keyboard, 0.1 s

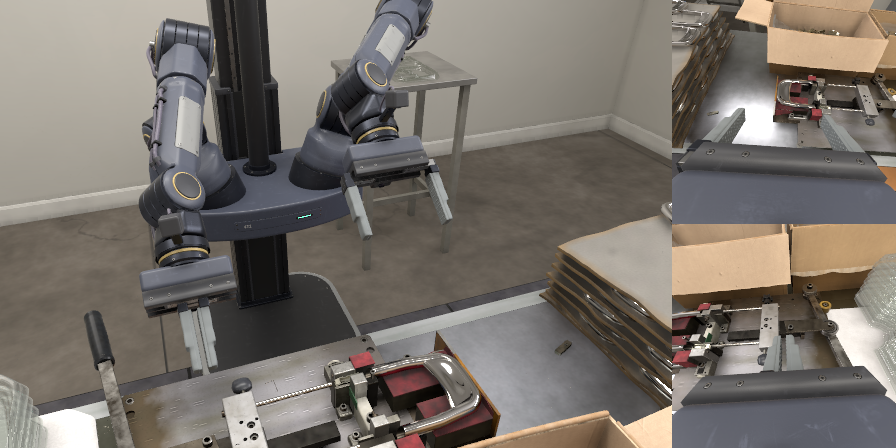R -159 487 466, 28 54 -79, -94 0 -34, 6. L 96 401 640, 27 59 -76, -94 0 -33, 110. Camera 622, 0 53 85, 100 0 0

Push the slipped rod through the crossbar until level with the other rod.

R> r12 w14 z34
